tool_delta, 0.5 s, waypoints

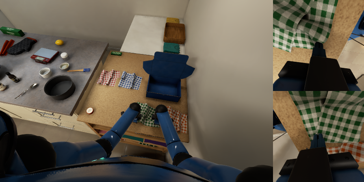R 156 926 323, 0 100 -1, 21 1 98, 4. L -9 931 343, 0 100 0, -21 0 -98, 1. Base. Head 7 56. Camera 944, 0 83 56, 100 0 0

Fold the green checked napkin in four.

R500501504500500500503 L500500503500500500499
